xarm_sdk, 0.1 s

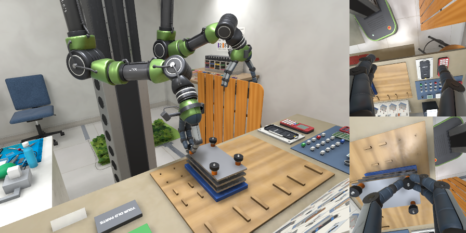R 459 -82 105, 0 0 -100, -94 34 0, 13, tips 0 -16 144, 12 12 144, -12 16 146. L 371 320 221, 0 1 -100, 44 90 0, 126, tips 0 75 145, 12 -74 147, -12 -74 147. Base. Camera 857 -473 429, -71 60 -37, 66 75 -7
right.set_servo_cartesian([458.5, -81.6, 104.7, 179.7, 0.2, -109.7])
right.set_gripper_position(89)
right.move_thumb(0.0, -16.5, 143.7)
right.move_index(11.5, 12.3, 144.4)
right.move_middle(-11.5, 15.5, 145.6)
left.set_servo_cartesian([371.4, 319.8, 221.5, 179.8, -0.2, 153.7])
left.set_gripper_position(850)
left.move_thumb(0.0, 75.2, 145.4)
left.move_index(11.5, -74.1, 146.5)
left.move_middle(-11.5, -74.1, 146.5)
base.move(0.0, 0.0, 0.0)

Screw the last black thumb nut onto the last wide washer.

right.set_servo_cartesian([458.4, -80.6, 106.1, 179.7, 0.1, -127.7])
right.set_gripper_position(0)
right.move_thumb(0.0, 8.4, 131.4)
right.move_index(11.5, -2.5, 137.9)
right.move_middle(-11.5, -3.6, 137.6)
left.set_servo_cartesian([371.2, 320.2, 221.5, 179.8, -0.2, 153.7])
